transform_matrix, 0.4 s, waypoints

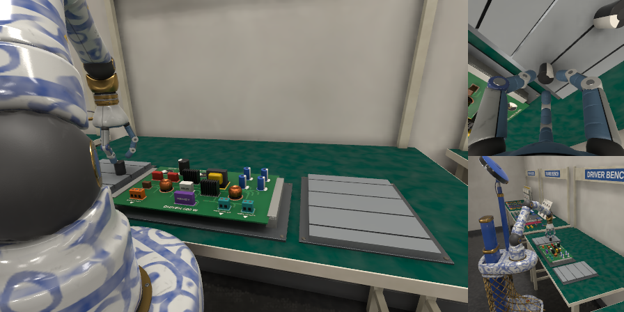R 344 423 75, 0 0 -100, 80 60 0, 38, tips 0 -27 147, 23 14 147, -23 14 146. Base. Camera 10 -267 299, 75 58 -33, 60 -80 -4
matrix: -0.598 0.802 -0.002 0.344 0.802 0.598 0.005 0.423 0.005 0.001 -1.000 0.075; gripper: 0.038; thumb: 0.000 -0.027 0.147; index: 0.023 0.014 0.147; middle: -0.023 0.014 0.146
base: 0.000 0.000 0.000

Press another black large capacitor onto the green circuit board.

matrix: -0.597 0.802 -0.002 0.344 0.802 0.597 0.006 0.423 0.006 0.002 -1.000 0.066; thumb: 0.000 -0.026 0.146; middle: -0.022 0.013 0.146
